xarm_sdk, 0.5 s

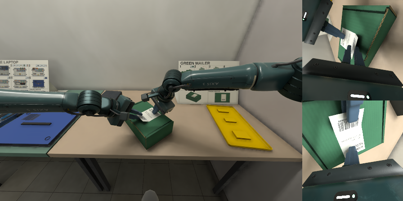R 513 -23 91, 34 26 -90, 73 53 43, 0. L 471 55 102, 46 -61 -64, -38 52 -76, 11. Base. Camera 118 -1 407, 85 -1 -53, -1 -100 0
right.set_servo_cartesian([512.7, -23.1, 91.5, 154.6, -0.3, 126.0])
right.set_gripper_position(0)
left.set_servo_cartesian([470.7, 55.5, 102.4, -130.2, 0.2, -143.5])
left.set_gripper_position(86)
base.move(0.0, 0.0, 0.0)

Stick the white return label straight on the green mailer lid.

right.set_servo_cartesian([513.2, -24.4, 84.6, 155.1, -0.5, 125.8])
left.set_servo_cartesian([532.6, 91.6, 96.1, -139.2, 0.2, -153.7])
base.move(0.1, 0.0, 0.0)
